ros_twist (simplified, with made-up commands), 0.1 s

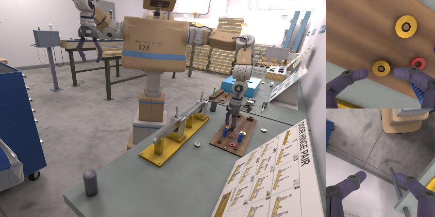R 357 -290 1147, 0 0 -100, 12 99 0, 50, tips 0 -33 146, 0 33 147. L 393 445 843, -1 0 -100, 100 -7 -1, 38, tips 0 28 130, 0 -27 130. Base. Camera 1216 63 1311, -91 2 -42, -2 100 8

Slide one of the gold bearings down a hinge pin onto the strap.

right_twist: {linear: {x: 0.000, y: 0.000, z: 0.000}, angular: {x: 0.00, y: 0.00, z: 0.00}}
right_gripper: {position: 0.050}
right_thumb: {thumb_x: 0.000, thumb_y: 0.000, thumb_z: 0.000}
right_index: {index_x: 0.000, index_y: 0.000, index_z: 0.000}
left_twist: {linear: {x: -0.002, y: -0.005, z: -0.025}, angular: {x: 0.00, y: 0.00, z: 0.00}}
left_gripper: {position: 0.038}
left_thumb: {thumb_x: 0.000, thumb_y: 0.000, thumb_z: 0.000}
left_index: {index_x: 0.000, index_y: 0.000, index_z: 0.000}
cmd_vel: {linear: {x: 0.000, y: 0.000}, angular: {z: 0.00}}
